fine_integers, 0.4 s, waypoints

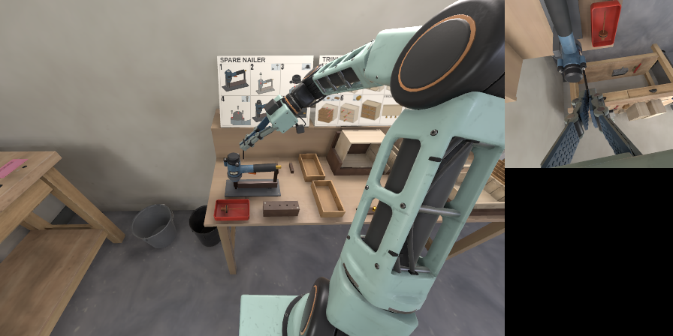R 499 167 1102, -9 72 -69, -98 -17 -5, 3. Base. Camera 1 137 1472, 72 1 -70, 2 -100 0
49905,16691,110183,-19076,15757,7741,323,0,0,0

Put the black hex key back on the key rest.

53843,10038,110769,-12935,22908,10340,0,6,6,0
